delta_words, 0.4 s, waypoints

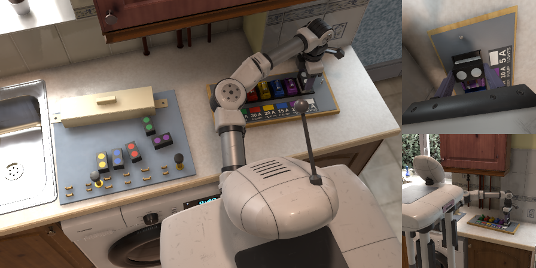R 344 1183 920, 1 100 0, 17 0 -99, 62. Base. Camera 1252, -1 86 51, 100 1 0

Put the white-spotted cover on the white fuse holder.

R up 18 tipaway 0 open 15
